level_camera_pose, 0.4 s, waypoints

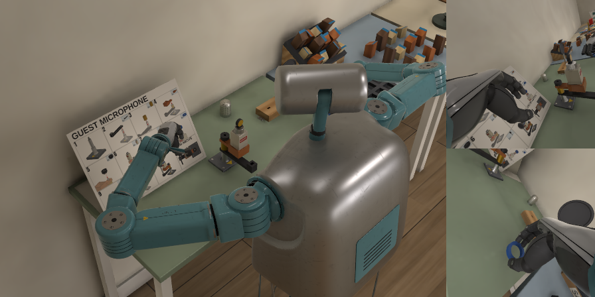R 372 1321 1621, 0 100 0, -97 0 25, 38, tips 15 20 124, 23 73 125, 6 72 125. L -137 1156 1269, 26 89 38, 11 36 -93, 37, tips 15 -20 125, 24 -73 125, 6 -73 125. Base. Camera 1379, 0 68 73, 100 0 0
R593830655500600500403500525038t500500500i500500500m500500500 L466789567526589538511536407037t500500500i500500500m500500500 B500500500

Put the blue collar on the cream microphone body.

R582810647500600500401500516023t501515497i500493499m500493498 Li500501500
